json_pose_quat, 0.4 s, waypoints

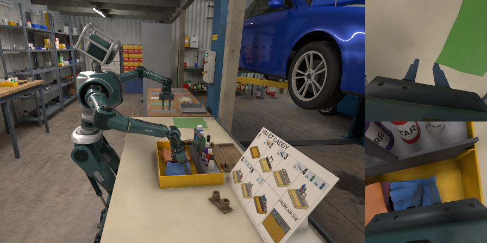R 503 -528 27, 35 -1 -94, 0 -100 0, 16. L 471 202 141, -1 0 -100, 100 0 -1, 36. Base. Camera 306 -1448 588, 17 93 -31, 99 -16 4
{"right": {"position": [0.503, -0.528, 0.027], "rotation": [0.003, 0.984, -0.001, 0.177], "gripper": 0.016}, "left": {"position": [0.471, 0.202, 0.141], "rotation": [0.002, -0.707, -0.707, 0.005], "gripper": 0.036}, "base": [0.000, 0.000, 0.000]}

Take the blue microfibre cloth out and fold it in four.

{"right": {"position": [0.502, -0.527, 0.024], "rotation": [-0.002, 0.984, 0.000, 0.176], "gripper": 0.012}}
